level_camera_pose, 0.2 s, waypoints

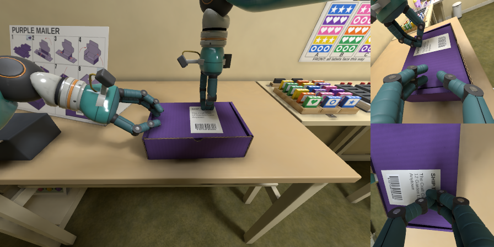R 64 197 336, 0 99 -14, -3 14 99, 0, tips 0 -3 141, 12 -3 143, -12 -3 143. L -74 192 274, 84 48 24, 3 40 -92, 15, tips 0 17 145, 12 -16 146, -12 -15 147. Base. Head 0 38. Camera 1043, 0 61 79, 100 0 0
R516549334500599486497514599000t500500500i500500500m500500500 L481548318584548524503540408015t500500500i500500500m500500500 B500500500 E500500

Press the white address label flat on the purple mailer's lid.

R517550334500599486497514599000t500519487i500485491m500486491 L481550318584549524503540408027t500512503
